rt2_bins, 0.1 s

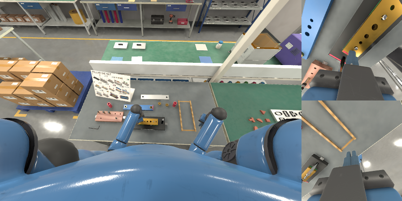R 317 -382 177, 1 0 -100, -57 -82 -1, 5. L 384 98 80, 0 0 -100, -91 -42 0, 0. Base. Head 0 60. Camera 97 0 928, 50 0 -87, 0 -100 0

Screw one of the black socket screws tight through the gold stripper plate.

0 128 128 128 128 128 128 235 127 128 129 130 128 129 195 128 128 128 128 128
